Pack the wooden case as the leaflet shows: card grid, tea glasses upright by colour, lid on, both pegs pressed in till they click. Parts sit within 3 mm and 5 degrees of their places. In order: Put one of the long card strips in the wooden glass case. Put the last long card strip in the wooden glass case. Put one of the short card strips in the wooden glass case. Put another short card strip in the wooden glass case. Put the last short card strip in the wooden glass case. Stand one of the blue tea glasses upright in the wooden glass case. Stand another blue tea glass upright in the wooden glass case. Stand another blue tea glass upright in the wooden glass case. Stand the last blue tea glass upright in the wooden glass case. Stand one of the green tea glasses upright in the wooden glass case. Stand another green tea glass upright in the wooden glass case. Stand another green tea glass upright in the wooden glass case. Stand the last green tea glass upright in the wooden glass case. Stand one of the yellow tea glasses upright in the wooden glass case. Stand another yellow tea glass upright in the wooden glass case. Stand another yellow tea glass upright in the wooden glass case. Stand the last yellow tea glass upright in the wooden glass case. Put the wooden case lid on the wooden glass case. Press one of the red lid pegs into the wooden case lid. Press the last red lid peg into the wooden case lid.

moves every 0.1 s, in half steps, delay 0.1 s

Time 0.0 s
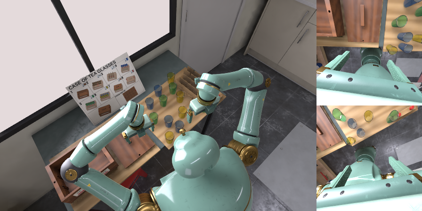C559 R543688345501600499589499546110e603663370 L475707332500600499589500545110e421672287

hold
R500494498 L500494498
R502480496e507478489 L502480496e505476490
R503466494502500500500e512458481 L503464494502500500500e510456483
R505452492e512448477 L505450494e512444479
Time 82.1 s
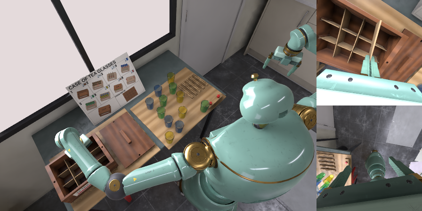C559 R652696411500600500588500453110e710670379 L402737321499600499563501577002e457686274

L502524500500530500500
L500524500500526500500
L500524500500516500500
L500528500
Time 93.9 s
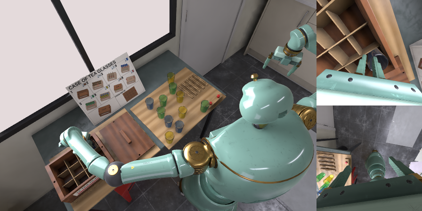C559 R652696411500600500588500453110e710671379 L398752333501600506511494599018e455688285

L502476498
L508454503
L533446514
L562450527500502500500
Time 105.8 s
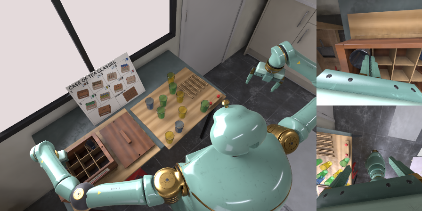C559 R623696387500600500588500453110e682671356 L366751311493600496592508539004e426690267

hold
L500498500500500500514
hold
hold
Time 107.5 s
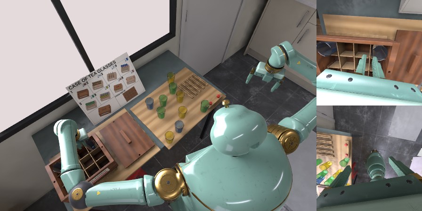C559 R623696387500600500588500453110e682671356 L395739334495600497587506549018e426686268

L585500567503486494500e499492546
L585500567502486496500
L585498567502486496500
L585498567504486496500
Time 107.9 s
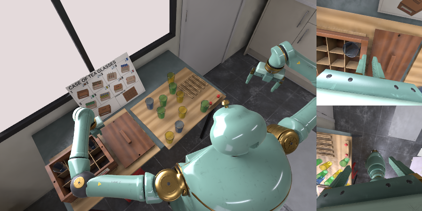C559 R623697387500600500588500453110e682671356 L414739349498600498581503558018e426685278

L583500567504486496500
L583500567502488496500
L585498567502488496500
L585498567504486496500
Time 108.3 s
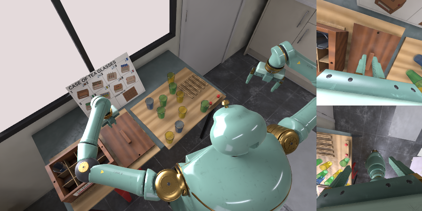C559 R623696387500600500588500453110e682671356 L432739365500600500575500566018e428685292

L584500565504486496500
L584500565502488496500
L583498567502488496500
L585498567504488496500
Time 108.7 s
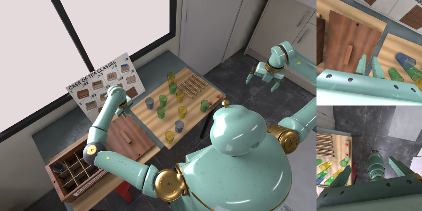C559 R623696387500600500588500453110e682671356 L451740379502600502568497574018e433684307

L583502567504488496500
L580506565504490496500
L574514560502494498500
L554522544
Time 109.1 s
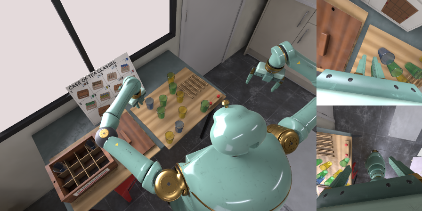C559 R623696387500600500588500453110e682671356 L467740393504600504561495579018e443683323

L533524526502500500500
L513518509
L502512502
L498508500
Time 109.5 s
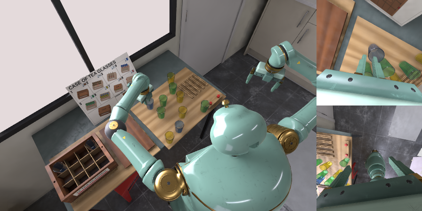C559 R623697387500600500588500453110e682671356 L477745401504600505560494580018e450686330

L500504500
hold
hold
hold
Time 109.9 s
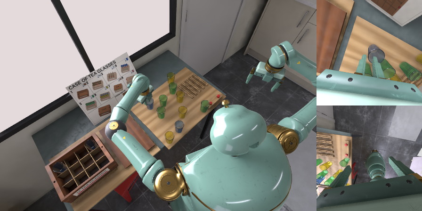C559 R623696387500600500588500453110e682671356 L477746401504600505560494580018e450687330

hold
L498518500
L496538502500498500500
L498540502
L500530502
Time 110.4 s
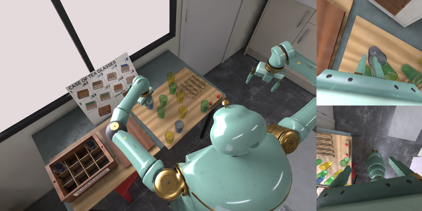C559 R623696387500600500588500453110e682671356 L477752402504600505559494580018e450689330

L500514500
hold
hold
hold
L500498500502500502482
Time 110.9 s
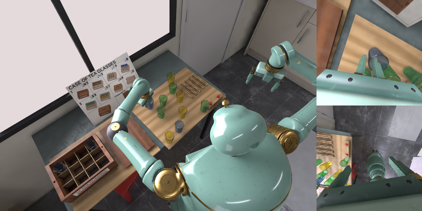C559 R623696387500600500588500453110e682671356 L477754402504600505559494580018e450691331

hold
L500500498500500500500
hold
L500490498
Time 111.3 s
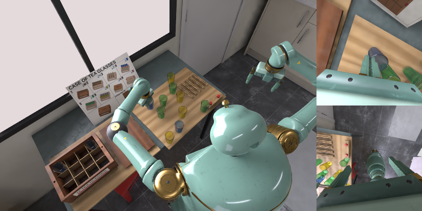C559 R623696387500600500588500453110e682671356 L477754402503600506559494580005e450691331

L500472500
L500448500
L502424498
L497408494
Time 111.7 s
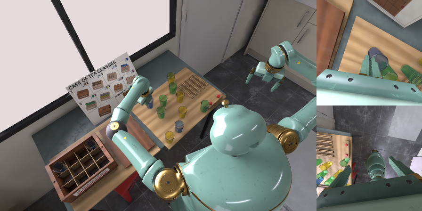C559 R623697387500600500588500453110e682671356 L477751402503600505559494580005e450688330

L487402487
L469412473
L445434454
L428458440
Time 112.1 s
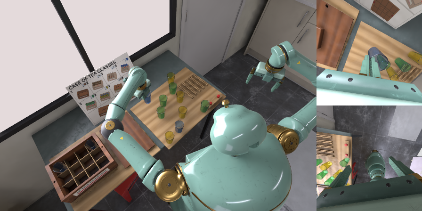C559 R623697387500600500588500453110e682671356 L475731400503600506559493580005e447678327

L421478433
L417490431
L417496431
L417500431498500500500
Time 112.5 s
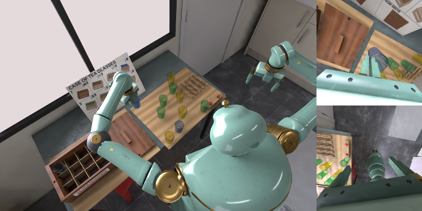C559 R623696387500600500588500453110e682671356 L459723387503600506559493580005e436676312

L417500431
L417500431
L417500431
L417500431498500500500
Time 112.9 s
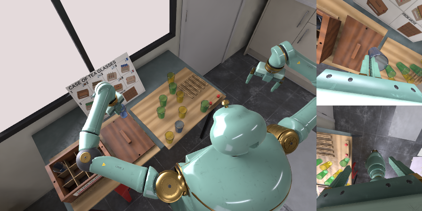C559 R623696387500600500588500453110e682671356 L441723372503600505559494580005e429678296

L417500431
L417500433
L417498433
L419498433
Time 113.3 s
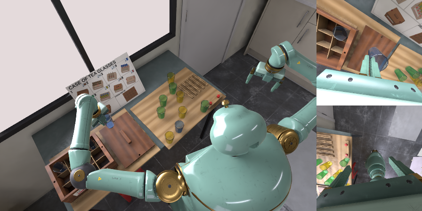C559 R623696387500600500588500453110e682671356 L423723357504600505560494580005e426680281

L417500431
L417500431
L419500433498500500500
L421500433
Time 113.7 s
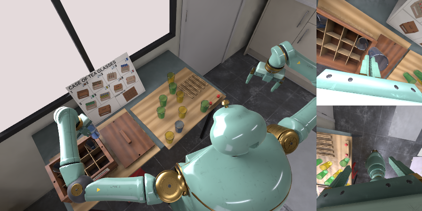C559 R623696387500600500588500453110e682671356 L402723341504600505560494580005e426682271

L424502438
L433506445
L450510460
L472510477
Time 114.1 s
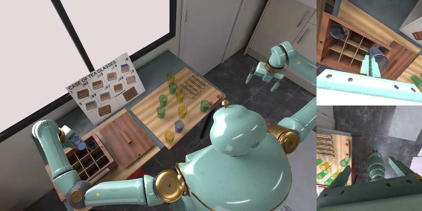C559 R623696387500600500588500453110e682671356 L386724327505600504560494580005e426683267

L491508493
L498506500
L500504500
hold
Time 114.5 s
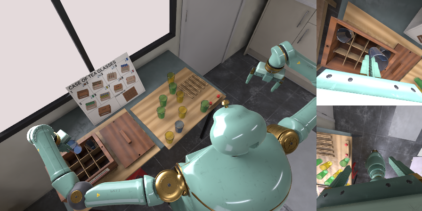C559 R623696387500600500588500453110e682671356 L382726324504600503560495580005e426683267

hold
hold
L502524500502500500500
L502550498504498502500
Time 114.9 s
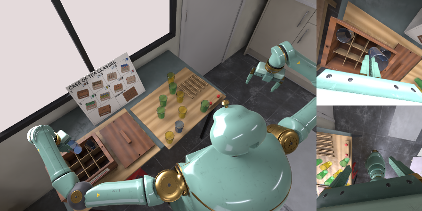C559 R623696387500600500588500453110e682671356 L382726324504600503560495580005e426684267

L500568498
L500578500502500500500
L500576500
L500564500e500504500
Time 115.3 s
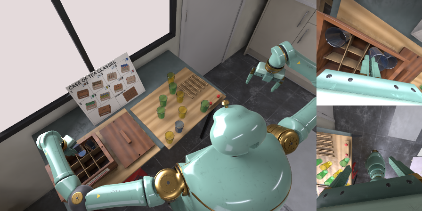C559 R623696387500600500588500453110e682671356 L382743324504600505559494580005e426687265

L500542498
L500522498
L502510498
hold
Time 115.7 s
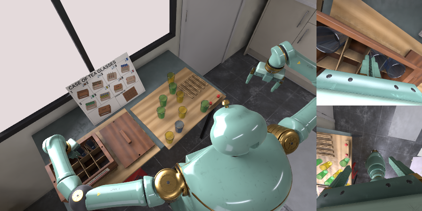C559 R623696387500600500588500453110e682671356 L382752324504600505559494580005e426688265

hold
L500500500
L500500500500500500513
hold
hold
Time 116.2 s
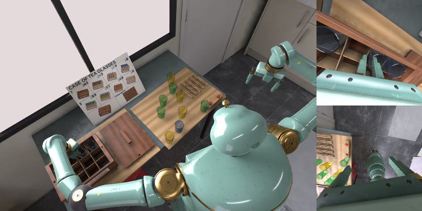C559 R623696387500600500588500453110e682671356 L382752324504600505559494580018e426688265

hold
L500494500
L500474500
L508454501
L537446510
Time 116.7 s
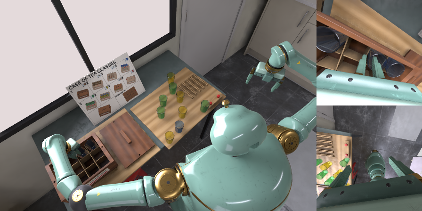C559 R623696387500600500588500453110e682671356 L382751324504600505559494580018e426687265

L570450520500502500500
L592468526500506500500
L600486529500508500500
L604496529498510498500
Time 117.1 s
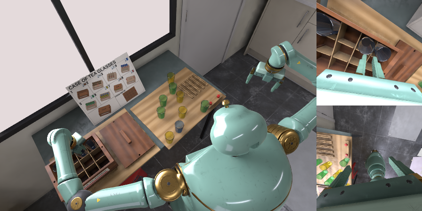C559 R623696387500600500588500453110e682671356 L393740327503600506560494580018e427686260

L605498531498514498500
L605500531500516498500
L607500532500514498500
L607500532500514498500
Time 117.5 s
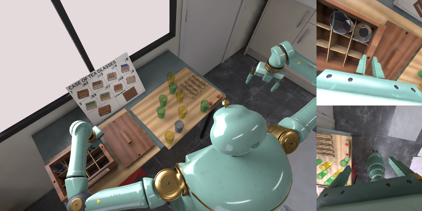C559 R623696387500600500588500453110e682671356 L418739335503600505568494573018e427686260

L605500531500514498500
L605500529498514498500e495494544
L605500529498514498500e496492552
L605500529500514498500e498494556
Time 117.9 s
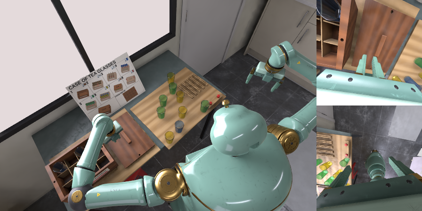C559 R623696387500600500588500453110e682671356 L441739342504600504575494566018e426685267

L605502529500514498500e501496566
L605500529500516498500
L604500529500516498500
L604498527500514498500
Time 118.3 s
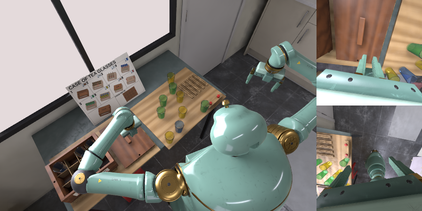C559 R623697387500600500588500453110e682671356 L461739347504600504581494559018e426684282

L606500525500514498500
L606500525500514498500
L604500525500514500500
L604498523500512500500
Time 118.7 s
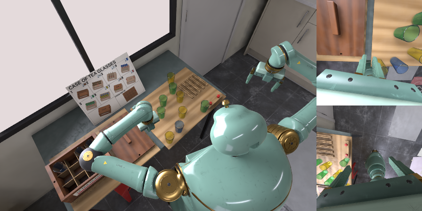C559 R623696387500600500588500453110e682671356 L486739354505600503587494548018e431683302

L605500519500512498500
L603506517500510498500
L595514516500506498500
L569524513
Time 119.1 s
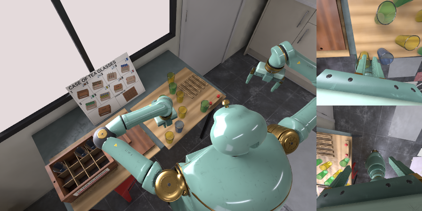C559 R623696387500600500588500453110e682671356 L506740358505600502591494541018e443681322

L540528506
L516522502
L504512500
L500506500
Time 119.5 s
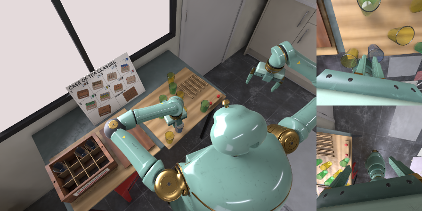C559 R623696387500600500588500453110e682671356 L519745361506600502592494540018e450683330

L500504500
hold
hold
L500500498
